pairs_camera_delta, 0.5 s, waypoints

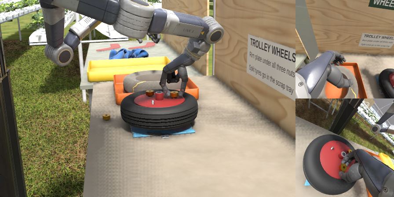R 90 -19 1251, 3 95 30, -95 -6 30, 23, tips 15 27 125, 24 66 125, 6 65 125, -10 40 66, -21 39 60. L 6 -251 1570, 32 87 -38, -92 20 -33, 65, tips 15 -7 124, 21 -87 125, 4 -87 126, -13 -87 122, -28 -89 109. Base. Camera 457, -3 -96 -29

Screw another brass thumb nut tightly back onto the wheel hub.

R: position x=-1 y=+0 z=-1 rotation rx=+1.6 ry=+53.5 rz=+16.2 grip=-19 thumb thumb_x=+4 thumb_y=+31 thumb_z=-12 index index_x=-2 index_y=-15 index_z=-4 middle middle_x=-1 middle_y=-14 middle_z=-6 ring ring_x=+0 ring_y=+0 ring_z=-4 little little_x=+1 little_y=+1 little_z=-4 | L: position x=+0 y=+0 z=-2 rotation rx=+0.1 ry=+0.0 rz=+0.0 grip=-1 thumb thumb_x=+0 thumb_y=+0 thumb_z=+0 index index_x=+0 index_y=-1 index_z=+0 middle middle_x=+0 middle_y=-1 middle_z=+0 ring ring_x=+0 ring_y=+0 ring_z=+0 | base forward=+0 left=+0 turn_left=+0.0
